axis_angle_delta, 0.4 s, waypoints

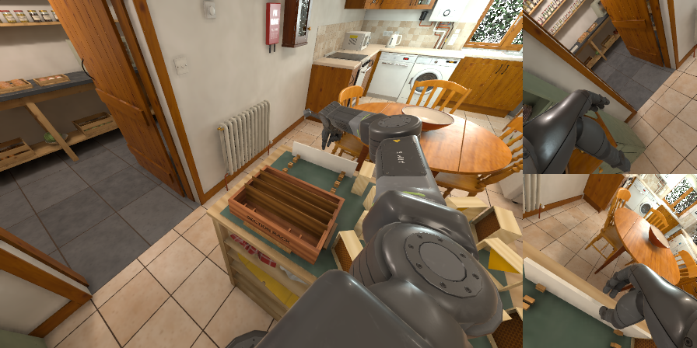R 442 -773 132, 0 0 -100, 26 -96 0, 22, tips 15 28 124, 24 66 126, 6 65 126, -9 40 66, -21 39 60. L 458 428 531, 0 0 -100, -100 0 0, 96, tips 15 12 123, 21 -106 124, 4 -106 125, -13 -107 122, -28 -104 102. Base. Head -40 41. Camera 57 -55 617, 57 -48 -66, -64 -77 0

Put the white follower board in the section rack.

right position: 0.2 0.2 0.0; gripper: 2.2; thumb: 0.0 0.0 0.0; ring: 0.0 0.0 0.0; little: 0.0 0.0 -0.1
left position: 0.0 0.0 0.0; rotation: 0.75 -0.51 0.42 0.2
base: 0.1 0.0 0.0
